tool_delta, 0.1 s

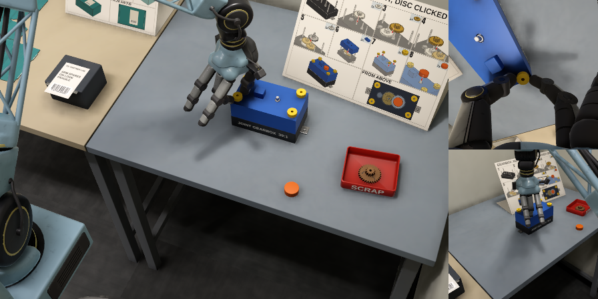R -43 1172 1040, 0 100 0, -79 0 -61, 23, tips 0 -25 176, 30 126 156, 0 21 178, -30 126 155. Base. Camera 1291, -5 80 59, 100 6 0

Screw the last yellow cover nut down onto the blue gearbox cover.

R500500500500500451505t500496500i500500500m500505500r500500500 B500500500
